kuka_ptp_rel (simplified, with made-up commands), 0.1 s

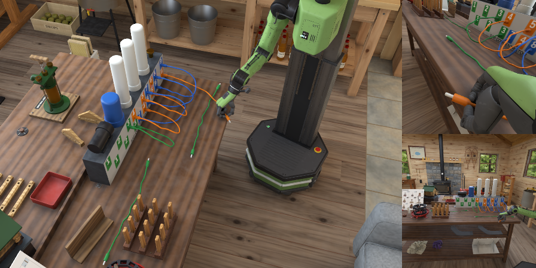R joints -9 13 114 -66 48, 454 -227 796, 18 25 -95, 81 -58 0, 2, tips 18 34 106, 19 58 108, 7 43 74, -10 40 66. Torso joints 726. Base. Camera 1707 456 2345, -54 -36 -76, -56 83 0

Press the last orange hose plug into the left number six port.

GRIP(0.8)
SET_thumb({thumb_x -0.3, thumb_y 1.3, thumb_z -1.5})
SET_index({index_x -0.1, index_y -0.9, index_z -1.5})
